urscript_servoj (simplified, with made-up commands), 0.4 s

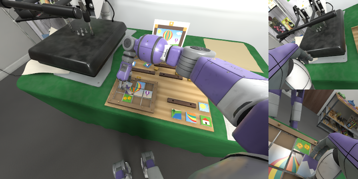R joints 93 22 -78 61 106 -89 -102, 498 -69 54, 0 0 -100, -74 68 0, 48, tips 15 15 125, 24 77 125, 6 78 125, -10 44 55. L joints 108 66 -28 138 92 -115 63, 357 239 408, 0 0 -100, -100 0 0, 96, tips 15 12 123, 21 -106 124, 4 -106 125, -13 -107 122. Torso joints 420. Base. Head -16 57. Camera 158 -19 519, 52 -15 -84, -28 -96 0
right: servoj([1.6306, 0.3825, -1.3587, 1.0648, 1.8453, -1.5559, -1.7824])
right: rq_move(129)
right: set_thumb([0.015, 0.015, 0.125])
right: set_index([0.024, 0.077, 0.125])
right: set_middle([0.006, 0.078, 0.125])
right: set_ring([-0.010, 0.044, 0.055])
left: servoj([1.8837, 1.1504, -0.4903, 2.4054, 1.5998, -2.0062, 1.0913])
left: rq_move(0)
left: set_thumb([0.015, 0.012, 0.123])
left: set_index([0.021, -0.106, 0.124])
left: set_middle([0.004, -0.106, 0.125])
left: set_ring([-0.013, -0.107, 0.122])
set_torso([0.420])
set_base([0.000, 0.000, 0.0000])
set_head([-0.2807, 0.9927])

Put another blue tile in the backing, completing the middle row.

right: servoj([1.6563, 0.2037, -1.3975, 0.8825, 1.8103, -1.6405, -1.9642])
right: rq_move(167)
right: set_thumb([0.017, 0.026, 0.123])
right: set_index([0.024, 0.069, 0.124])
right: set_middle([0.006, 0.074, 0.124])
left: servoj([1.8829, 1.1511, -0.4893, 2.4054, 1.6005, -2.0047, 1.0913])
set_base([0.000, 0.000, -0.0001])
